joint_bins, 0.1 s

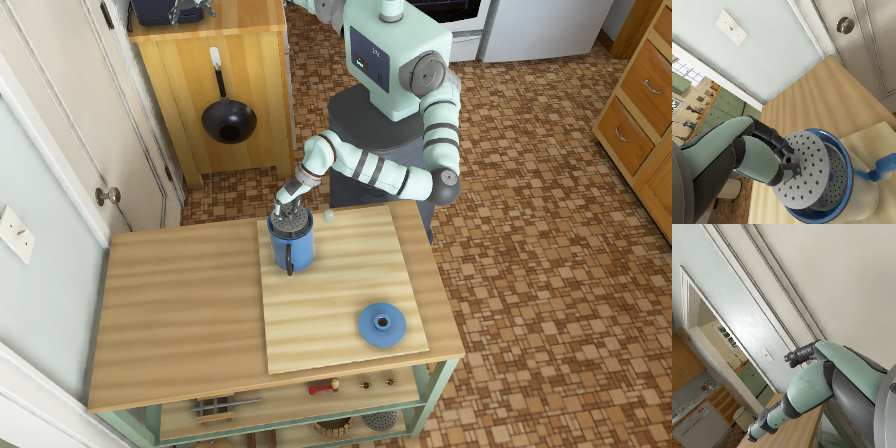R joints 32 86 -2 114 -80 30 -114, 496 -245 467, 21 97 -12, 98 -20 6, 81, tips 13 -10 103, 18 89 104, 3 90 105. L joints 52 65 -33 110 84 -96 75, 534 265 201, 0 1 -100, -100 4 0, 12, tips 13 -28 104, 17 -53 105, 3 -52 105. Torso joints 274. Base. Camera 875 963 1168, -34 -50 -80, -83 56 0

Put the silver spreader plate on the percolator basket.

128 128 128 128 128 128 128 255 128 128 128 128 128 128 128 128 128 128 128 128 128 127 128 128 0 128 128 128 128 128 128 128 128 128 128 128 128 128
